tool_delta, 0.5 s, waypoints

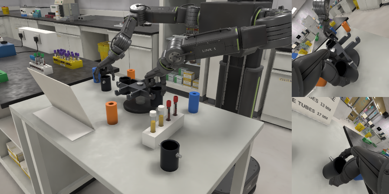R -208 383 1074, 1 100 0, -99 1 -12, 65, tips 13 0 105, 20 78 106, 5 78 105, -8 33 55, -18 33 50. L 37 349 827, 0 100 0, 73 0 -68, 46, tips 13 -8 105, 20 -67 106, 5 -67 105, -9 -35 47, -18 -35 43. Base. Camera 1241, -1 41 91, 100 1 0

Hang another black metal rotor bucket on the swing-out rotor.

R500500500499500501467t500515500i500485500m500486500r500500500l500500500 L500500500500500500503t500502500i500498500m500499500r501501501l501501501 B500501499
